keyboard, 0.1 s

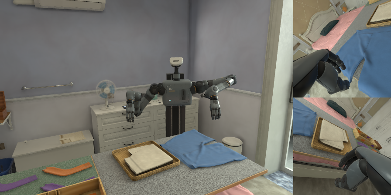R -138 548 1576, 0 100 -1, -3 -1 -100, 31, tips 16 23 124, 26 71 125, 6 71 125, -15 71 121. L 513 518 1497, -1 100 0, 4 0 100, 31, tips 17 -23 123, 26 -70 125, 6 -71 125, -15 -71 121. Base. Camera 1541, -1 22 97, 100 3 0

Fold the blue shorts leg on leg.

R> x1 B 17 0 2.7
